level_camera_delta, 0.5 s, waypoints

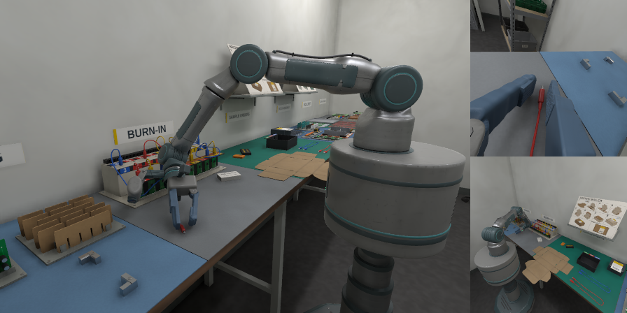R -148 350 605, 24 51 -83, -94 -9 -32, 24. Base. Camera 1177, 0 27 96, 100 0 0

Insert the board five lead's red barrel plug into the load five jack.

R501513500 B500500500
